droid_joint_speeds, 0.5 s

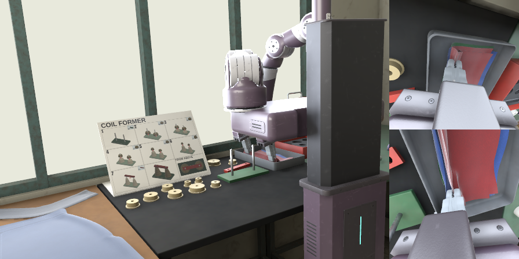R joints -17 29 68 70 -37 20 48, 377 -138 41, 1 -21 -98, 8 -98 21, 2. L joints -28 80 16 35 19 39 20, 555 -128 42, 8 -28 -96, 8 -95 28, 2. Torso joints 788. Base. Camera -832 747 460, 90 -39 -18, -41 -91 -7

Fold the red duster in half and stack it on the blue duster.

[-0.13, -0.01, 0.02, -0.06, -0.06, 0.18, 0.17, 0.99, 0.08, -0.17, 0.19, 0.09, 0.33, -0.11, -0.36, 1.00, 0.000, 0.000, 0.000, 0.000]
